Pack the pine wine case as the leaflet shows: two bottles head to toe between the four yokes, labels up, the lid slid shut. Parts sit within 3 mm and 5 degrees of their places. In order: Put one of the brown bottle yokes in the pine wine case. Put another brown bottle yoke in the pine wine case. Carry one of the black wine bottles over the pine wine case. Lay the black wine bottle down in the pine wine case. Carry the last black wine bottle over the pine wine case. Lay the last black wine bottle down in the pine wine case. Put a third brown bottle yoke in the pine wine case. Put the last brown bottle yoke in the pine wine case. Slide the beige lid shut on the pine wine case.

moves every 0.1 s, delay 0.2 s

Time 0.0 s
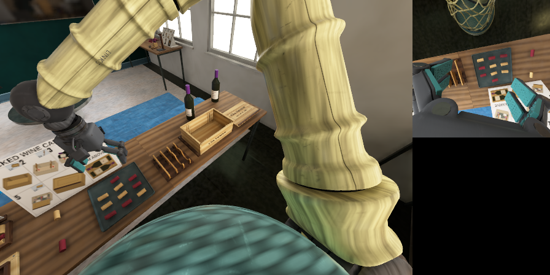C548 R419599313501600500404500473112e522485340 E484548

hold
E490506
E465522
E434540
E413553
E412554
E432542
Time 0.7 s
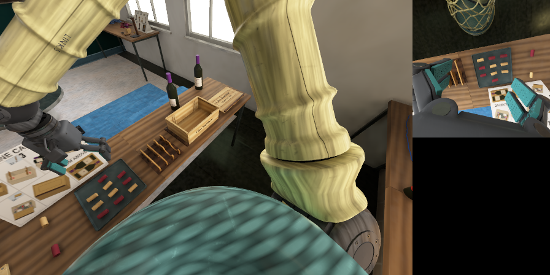C554 R406598299501600500410501457112e503484343 E475554

hold
hold
hold
hold
hold
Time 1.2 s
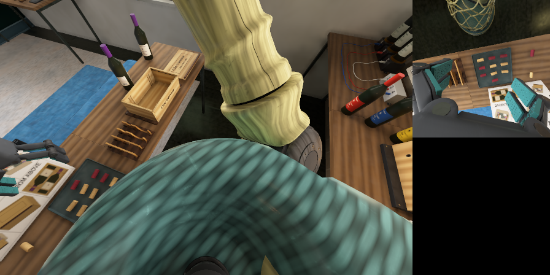C564 R391595271501600500426501433112e472481341 E458564

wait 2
R500498500
R500491500e500492500
R500483500e500483500
R500477499e501478500
R500475499e502479501
R500477500e501479501
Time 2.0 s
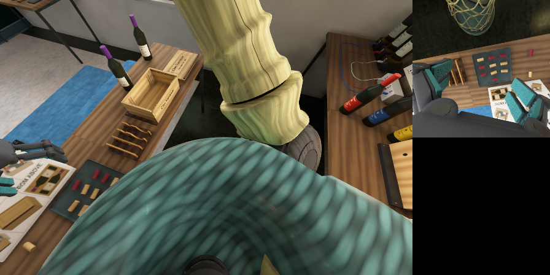C564 R391594271501600500426500433112e472481341 E458564

R500479500e500479500
R500480500e500479500
R500484499e498481499
R500492500e497487499
hold
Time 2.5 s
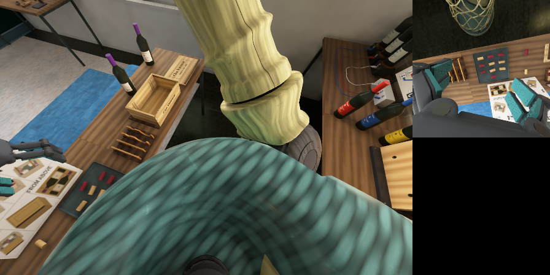C564 R391593271501600500426500433112e472481341 E458564

R500500500
hold
hold
hold
B500500502
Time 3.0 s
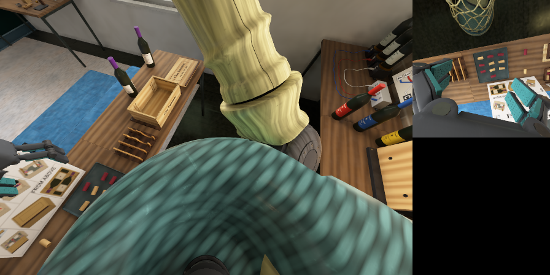C564 R391595271501600500426500433112e472481341 E458564

B500500507
B500500513
B500500519
B500500525
R499500499 B500500531
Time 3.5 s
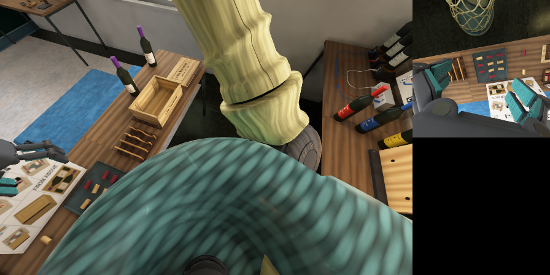C564 R391595271501600500426500433112e471481341 E458564

B500500537
R500500499 B500500542
R500500499 B500500546
B500500551
B500500556
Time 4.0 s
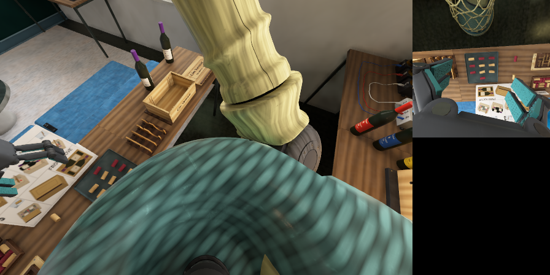C564 R391595271501600500426500433112e471481341 E458564

B500500561
B500500565
B500500568
R500500499 B500500572
B500500574
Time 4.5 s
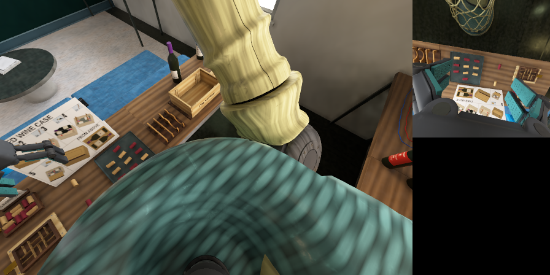C564 R391595271501600500426501433112e471481341 E458564

B500500576
B500500579
R500499499 B500500582
B500500582
R500500499 B500500583
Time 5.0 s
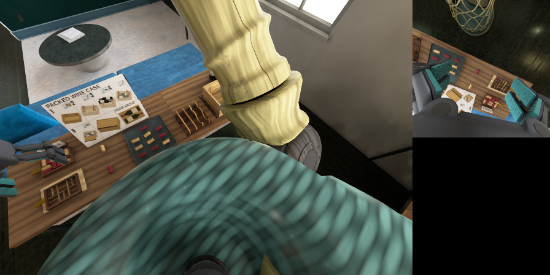C564 R391595271501600500426501433112e471481341 E458564

B500500584
B500500585
B500500584
B500500582
B500500581
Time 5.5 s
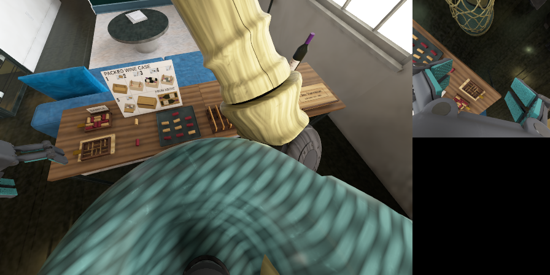C564 R391595270501600500426501433112e471481341 E458564

B500500581
B500500578
B500500575
B500500573
B500500571
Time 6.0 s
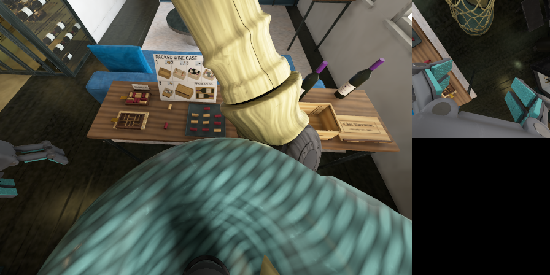C564 R391595270501600500426501433112e471481341 E458564

B500500566
B500500562
B500500558
B500500554
B500500548
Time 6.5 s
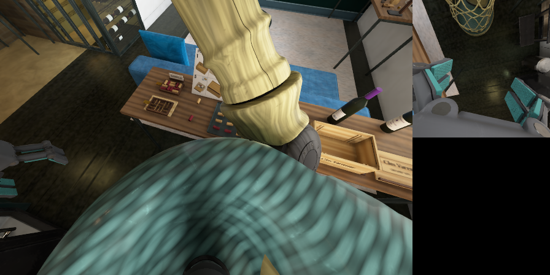C564 R391595270501600500426501433112e471481341 E458564

R500500501 B500500544
B500500539
B500500534
B500500528
R501499500 B500500522
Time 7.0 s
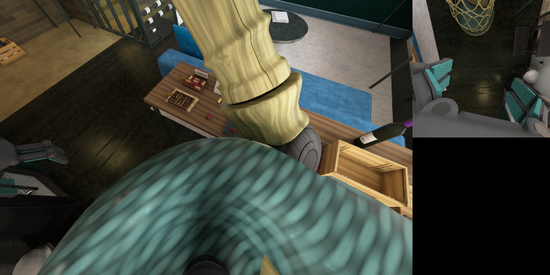C564 R391595271501600500426501433112e471481341 E458564

B500500516
R501500501 B500500510
hold
B497500501
B490500500
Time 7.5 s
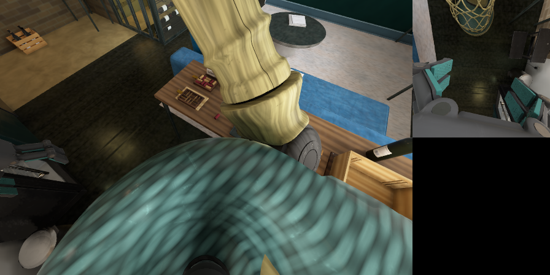C564 R391595271501600500426501433112e472481341 E458564

B483500499
B476500499
B469500500
B462500500
B455500500
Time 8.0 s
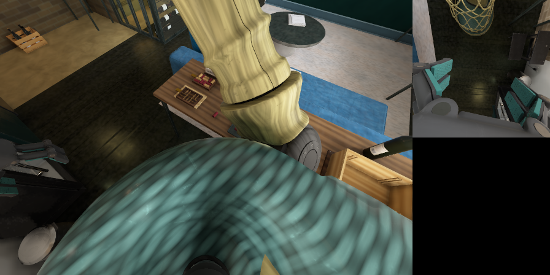C564 R391595271501600500426501433112e472481341 E458564

B450500500
B445500501
B440500501
B436500500
B433500500
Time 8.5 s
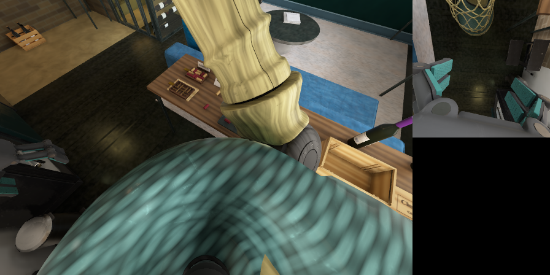C564 R391595271501600500426500433112e472481341 E458564

B431500500
B430500500
B429500501
B429500501
B431500500
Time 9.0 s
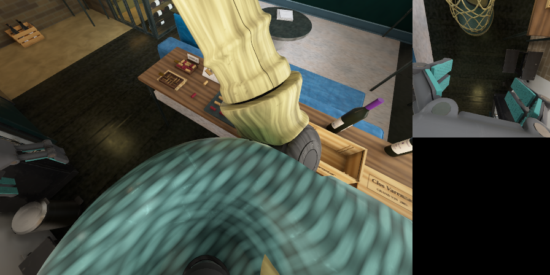C564 R391595271501600500426500433112e471481341 E458564

B432500500
B435500501
B438500501
B443500500
B447500500
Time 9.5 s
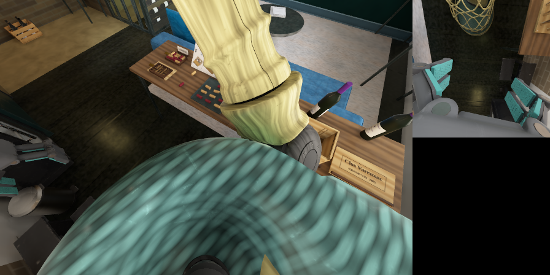C564 R391595271501600500426500433112e471481341 E458564

B452500500
B459500500
B465500500
B472500500
B479500500
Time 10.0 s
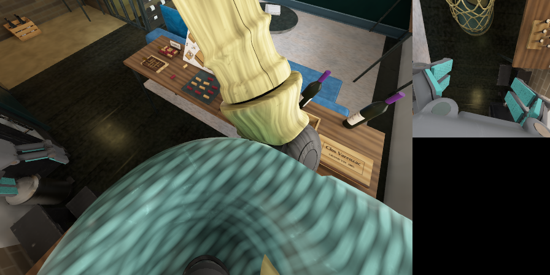C564 R391595271500600500426500433112e471481342 E458564

B486500500
hold
B499500497
B500500490
B500500481
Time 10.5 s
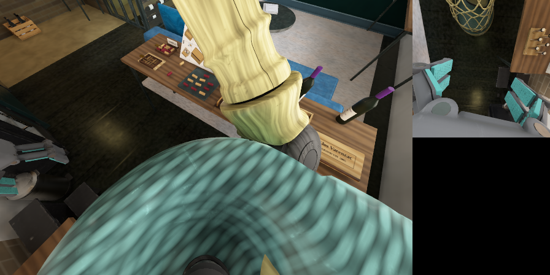C564 R391595271500600500426500433112e471481342 E458564

B501500473
R502499500 B501500465
B500500457
B500500450
R501499500 B500500444
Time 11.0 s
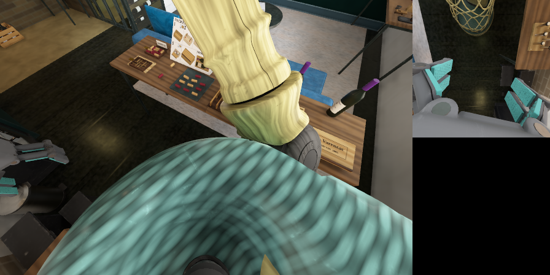C564 R391595271501600500426501433112e471481341 E458564

B500500438
B500500433
B500500428
R500500500 B500500424
R501500500 B500500422
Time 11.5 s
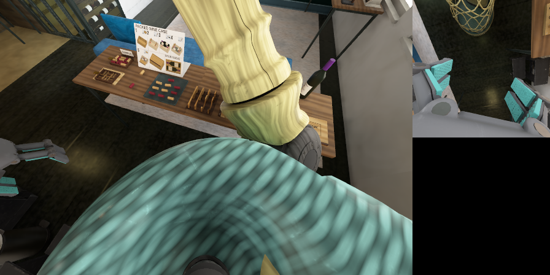C564 R391595271501600500426501433112e472481341 E458564

B500500420
B500500420
B500500419
B500500420
B500500422
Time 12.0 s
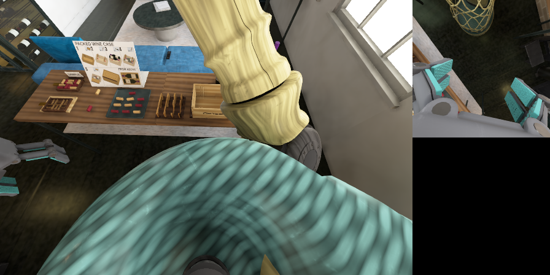C564 R391595271501600500426500433112e472481342 E458564

B500500424
B500500428
B500500432
B500500437
B500500443
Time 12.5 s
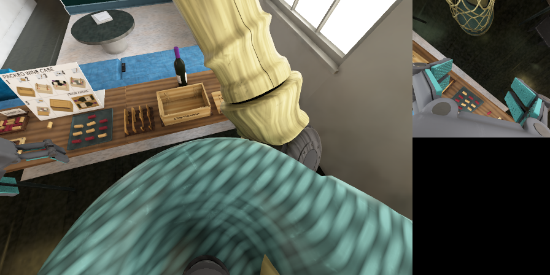C564 R391595271501600500426500433112e472481342 E458564

B500500450
B500500457
R499500499 B500500464
B500500472
B500500480
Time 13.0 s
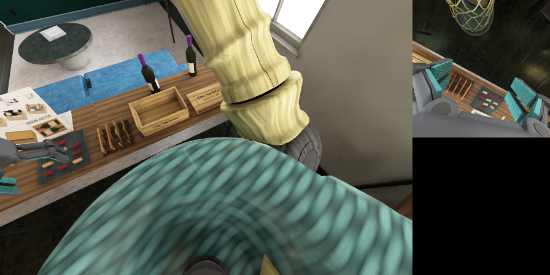C564 R391595271501600500426500433112e472481342 E458564

R500500499 B500500489
R499500498
hold
hold
hold
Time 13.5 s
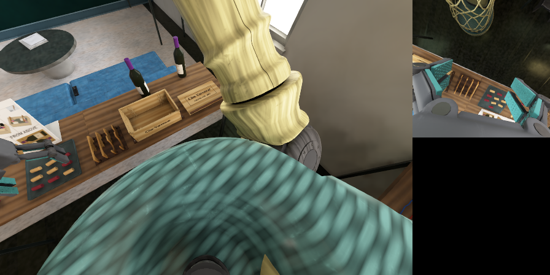C564 R391595271501600500426500433112e471481341 E458564

hold
E506497
E527486
E558469
E588453
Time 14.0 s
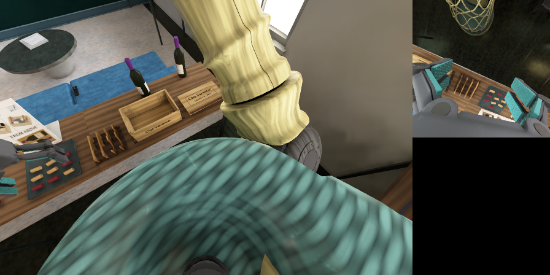C564 R391595271501600500426500433112e472481341 E458564

E602446
E595449
E568464
hold
hold
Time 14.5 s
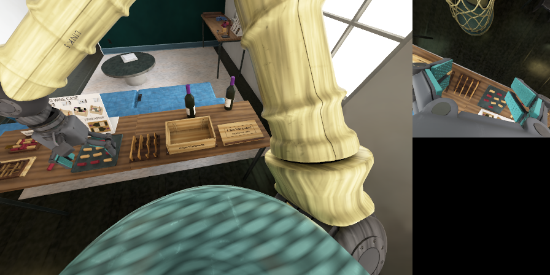C551 R416598311501600500405500470112e518485341 E482551

hold
hold
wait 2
R500501500
R501504504
R502509510
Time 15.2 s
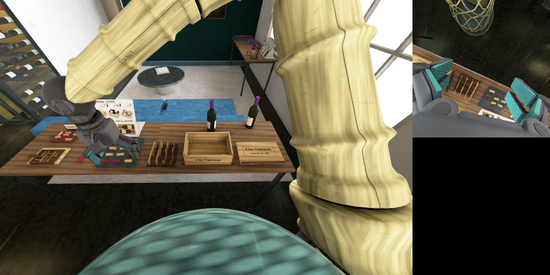C547 R427600321501600500402500482112e532486338 E490547

R503517520
R505526529500501500500
R506533537500502500500e500518516
R507538542500503500460e499520517
R507539543501503500460e500524519
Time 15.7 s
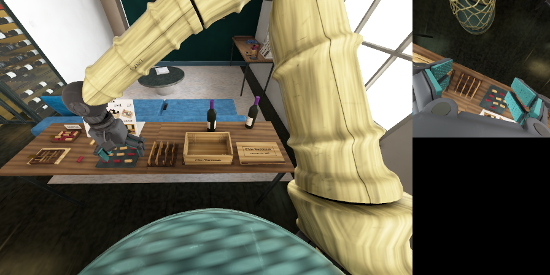C547 R428607329501600500402501483112e532491343 E490547

R508540544501503500460e501525519
R508540544501502500460e500526519
R508540544501502501460e500527518
R507540544501503501469e500528517
R508540544501503500500e500530517
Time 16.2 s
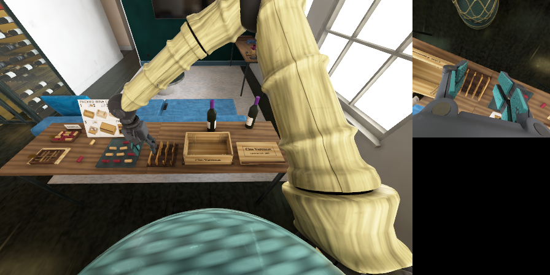C547 R432629353501600499401501487058e532505353 E490547

R508540544501503500500e500532517
R507540544e499533516
R507540543501502500500e498534515
R507541543501503500500e498535514
R507542542501503501500e498538514
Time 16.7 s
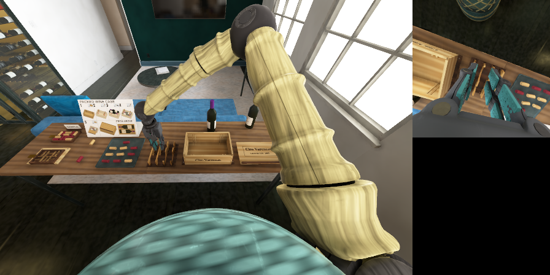C547 R436651377500600499400500492027e532523363 E490547

R507542541501503501500e498537512
R506538535
R504532527502501500500
R502523517
R500515509501501500500
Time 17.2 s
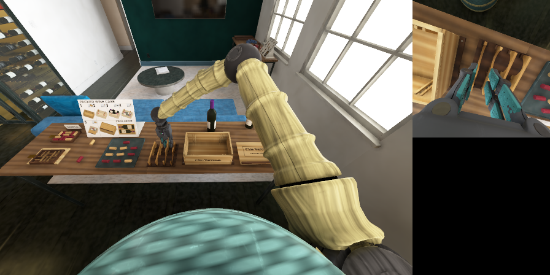C547 R439674399500600499400500497027e532544370 E490547

R500506504
hold
hold
hold
R499500500
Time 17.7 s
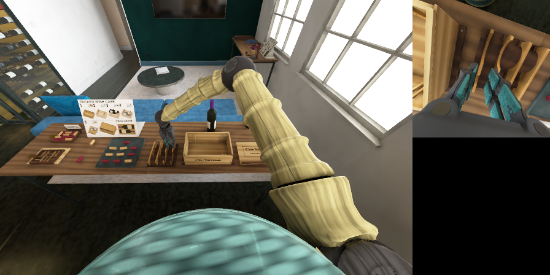C547 R440681405500600500400500498027e530551372 E490547

hold
hold
hold
R501504500
R501511500
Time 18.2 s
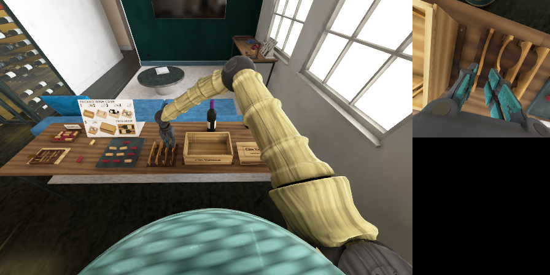C547 R440681405500600500400500498027e530551372 E490547

R501521501
R501528501
R502530500500500501500e494519502
R501527500
R500520500
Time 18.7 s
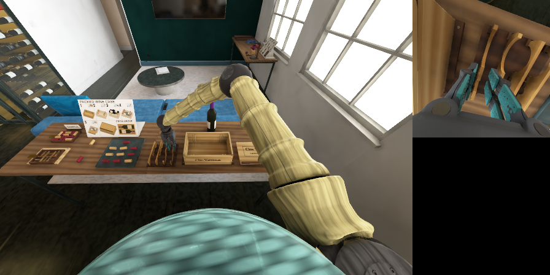C547 R441691405500600500400500498027e529557373 E490547

R500513500
R500506500
hold
hold
R500499499500500500473
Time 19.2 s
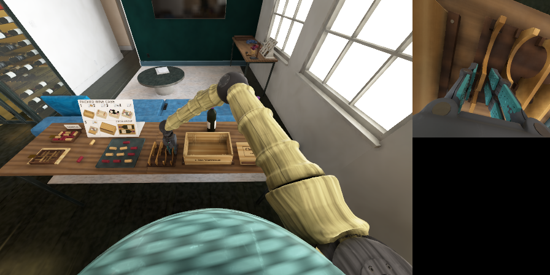C547 R441700405499600500400499498027e527564373 E490547

hold
hold
hold
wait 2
R499494500
R500486500
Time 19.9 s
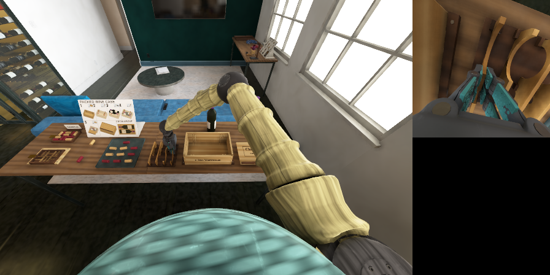C547 R441700405499600500400499498008e527564373 E490547

R500473500
R501462500e508473498
R506452501e514465497
R514448501e523463497
R528452504e533464497
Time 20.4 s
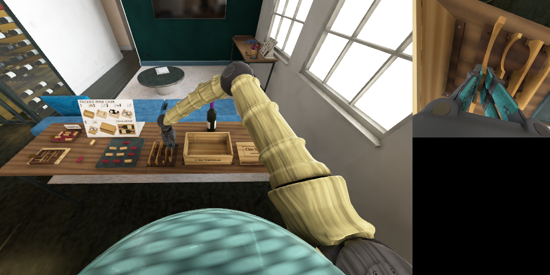C547 R441686405499600500400499498008e530555373 E490547

R542463506e541469497
R552477507e547478498
R555489508e547486498
R551498508e541492498
R542503506
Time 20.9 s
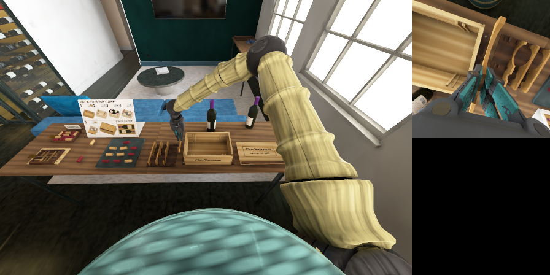C547 R462666408499600501400499498008e549537371 E490547

R527507503
R515508502
R506505501
hold
hold
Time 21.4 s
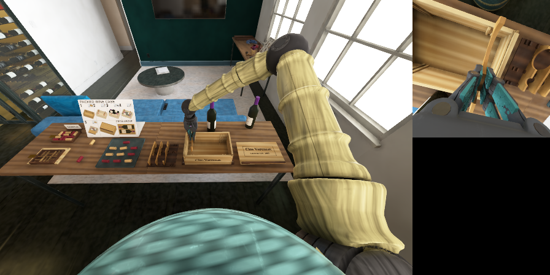C547 R478668411499600500400499498008e564536370 E490547

hold
R500500500
R499500500
hold
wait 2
R500505499
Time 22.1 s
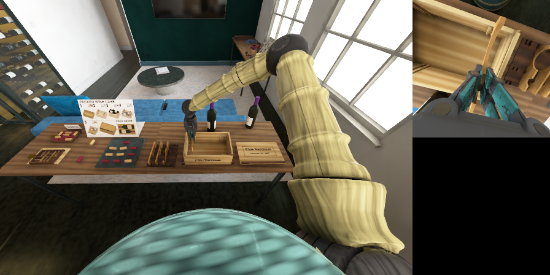C547 R478668411499600500400499498008e564536371 E490547

R500511499
R499514500
R499514500
R500514500
R501514500
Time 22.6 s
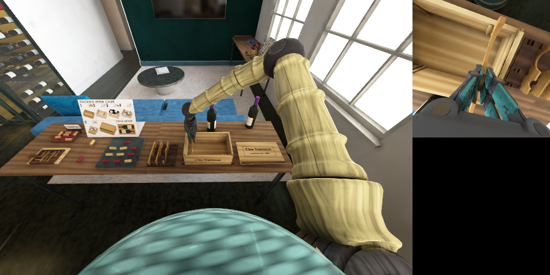C547 R478673411499600500400499498008e563539371 E490547

R501517500
R500523499e492513504
R500530499
R499533500
R500532500
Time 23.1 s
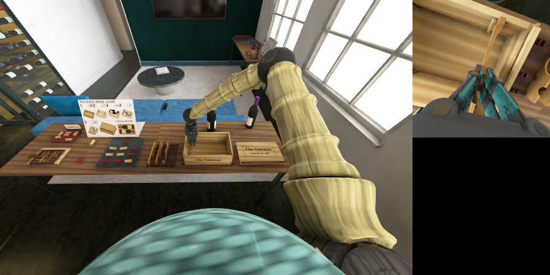C547 R478684411500600500400500498008e561545373 E490547

R500525500
R500518499
R500512499
hold
R500501500
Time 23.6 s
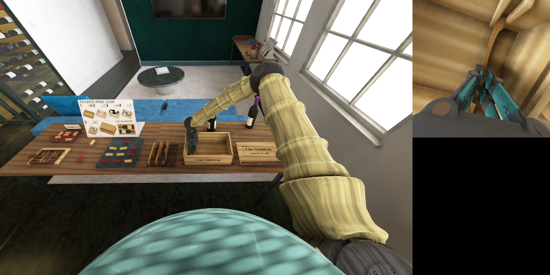C547 R478698411499600500400499498008e557556375 E490547

hold
hold
hold
R500500500500500500519
hold
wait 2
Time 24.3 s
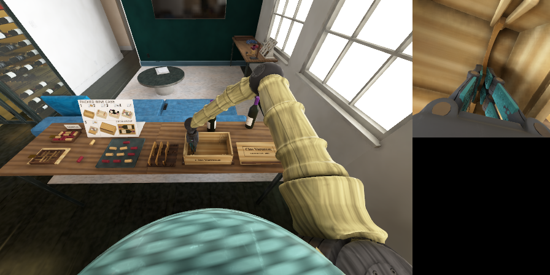C547 R478699411499600500400499498013e557557376 E490547

hold
hold
R499494500
R499486500e500488498
R500473500e503478496
R499461499
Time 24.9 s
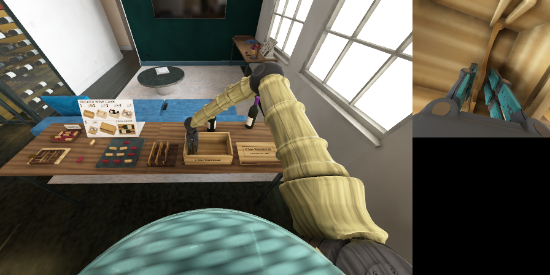C547 R478697411499600500400499498027e557556375 E490547

R496450499
R491448499
R471462497
R452482494e464495499
R442497494e451504500
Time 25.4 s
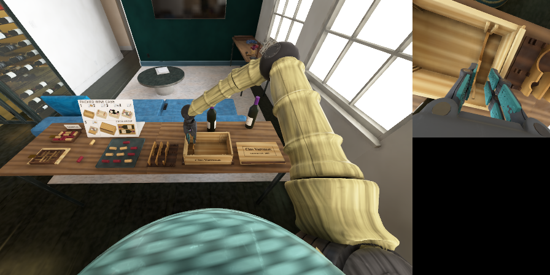C547 R475674411499600501400499499027e561541372 E490547

R440505494500500499500
R441509493
R445511493
R452514494
R459517495e463520496
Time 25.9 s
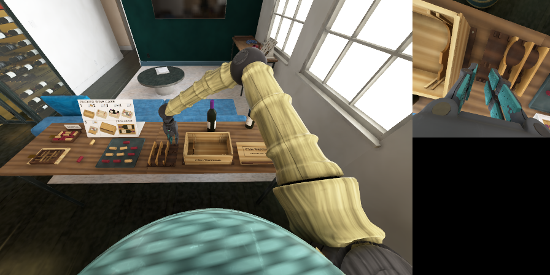C547 R444674407500600500400500498027e537545372 E490547

R473515497
R487511498
R497506499
hold
hold
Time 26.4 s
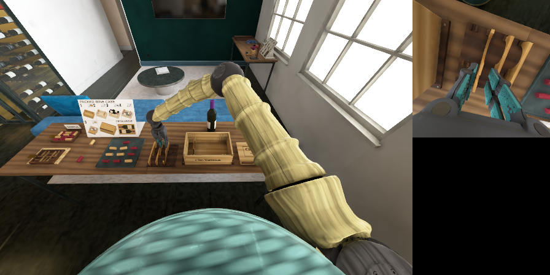C547 R428682405500600499400500498027e521555371 E490547

R500500500
hold
hold
R501500500
hold
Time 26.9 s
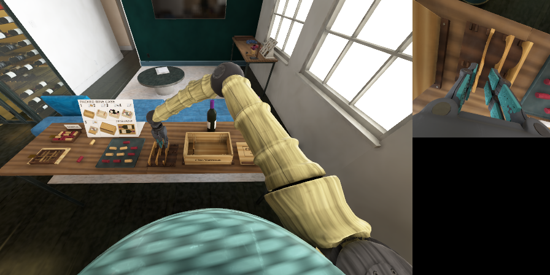C547 R428682405500600500400500498027e521555371 E490547

hold
R500505500
R501511500
R501520500
R501527501
